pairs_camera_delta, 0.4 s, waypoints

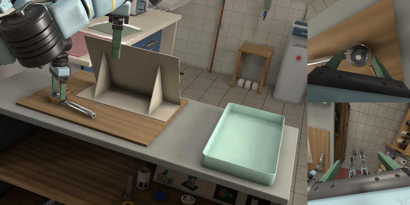R -95 -142 1048, -13 90 41, 5 42 -91, 110. L -390 -40 1694, -12 91 39, -50 -39 77, 85. Base. Camera 754, 13 -91 -40

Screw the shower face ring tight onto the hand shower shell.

R: position x=+0 y=+0 z=+0 | L: position x=+0 y=+0 z=+0 rotation rx=+6.3 ry=-46.4 rz=-19.7
